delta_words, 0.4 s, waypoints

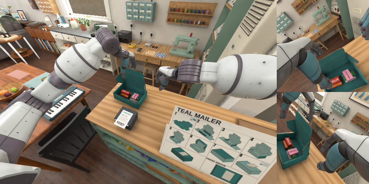R 133 418 473, -13 98 17, -12 -19 97, 38, tips 21 28 154, 30 87 155, 6 87 154. L -63 385 573, 0 100 2, -48 2 -88, 105, tips 21 5 153, 29 -121 154, 6 -121 154. Base. Head 6 46. Camera 661, 0 72 70, 100 0 0

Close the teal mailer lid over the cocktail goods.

R right 0 tipaway 0 close 1t500500500i500500500m500500500 L left 22 down 8 near 39 tipnear 1 close 1t500500500m500500500 B500500500
